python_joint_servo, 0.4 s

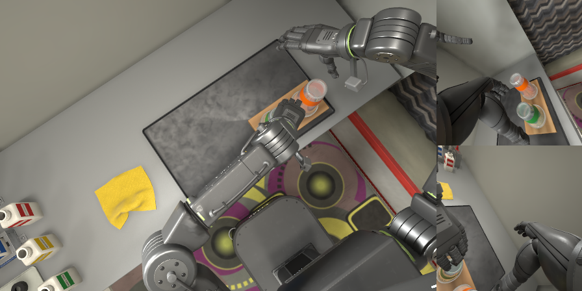R joints 136 52 -107 95 108 -73 19, 523 -216 387, 0 0 -100, 91 41 0, 81, tips 13 -28 93, 18 106 93, 3 107 94, -11 107 91, -25 100 76. L joints 116 13 -94 97 104 -54 19, 439 -131 276, 0 0 -100, -38 92 0, 81, tips 12 9 103, 18 -88 104, 3 -88 105, -10 -89 102, -23 -87 86. Torso joints 681. Base. Camera 388 95 1025, 14 -7 -99, -57 -82 -2
right.servo_j([2.380, 0.906, -1.860, 1.652, 1.887, -1.277, 0.327])
right.gripper.move(0.081)
right.move_thumb(0.013, -0.028, 0.093)
right.move_index(0.018, 0.106, 0.093)
right.move_middle(0.003, 0.107, 0.094)
right.move_ring(-0.011, 0.107, 0.091)
right.move_little(-0.025, 0.100, 0.076)
left.servo_j([2.019, 0.225, -1.637, 1.685, 1.807, -0.936, 0.333])
left.gripper.move(0.081)
left.move_thumb(0.012, 0.009, 0.103)
left.move_index(0.018, -0.088, 0.104)
left.move_middle(0.003, -0.088, 0.105)
left.move_ring(-0.010, -0.089, 0.102)
left.move_little(-0.023, -0.087, 0.086)
torso.move(0.681)
base.move(0.000, 0.000, 0.000)

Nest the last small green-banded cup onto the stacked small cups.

finish()
